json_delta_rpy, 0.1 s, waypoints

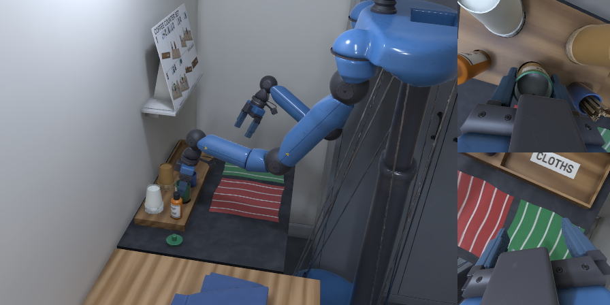R 515 -210 182, 35 33 -88, 69 -73 0, 94. L 637 175 81, 23 7 -97, 30 -95 0, 58. Base. Camera 7 1572 1101, 27 -83 -49, -94 -33 4

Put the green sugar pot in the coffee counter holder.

{"right": {"position": {"x": -0.6, "y": 1.0, "z": 0.4}, "rotation": {"roll": 0.0, "pitch": 0.0, "yaw": -0.1}}, "left": {"position": {"x": -0.7, "y": 1.8, "z": -10.0}, "rotation": {"roll": 0.0, "pitch": -0.4, "yaw": 0.5}, "grip": 0.54}, "base": {"forward": 0.5, "left": 0.3, "turn_left": 0.0}}
